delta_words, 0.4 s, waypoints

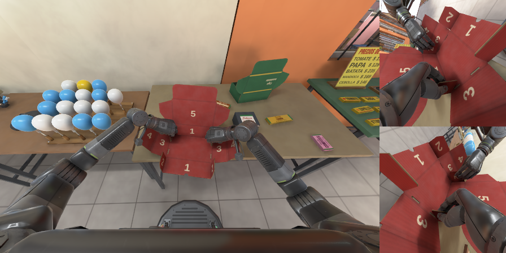R 123 579 366, 5 93 36, -99 0 12, 0, tips 15 39 123, 20 51 125, 4 52 125, -13 51 121, -28 51 109. L -108 572 408, 5 93 37, -99 0 13, 0, tips 15 -42 124, 20 -54 125, 5 -53 125, -13 -53 122, -28 -51 109. Base. Head 0 50. Camera 633, 0 78 63, 100 0 0

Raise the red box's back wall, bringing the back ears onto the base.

R left 2 down 16 away 4 tipaway 13 ccw 3 tipright 1t504529486i500487494m501492495r501495497l502498499 L left 4 down 15 near 9 tipaway 13 ccw 3 tipright 2t501473487i500519491m500509495r501502499l500501500 B500500500 E500499
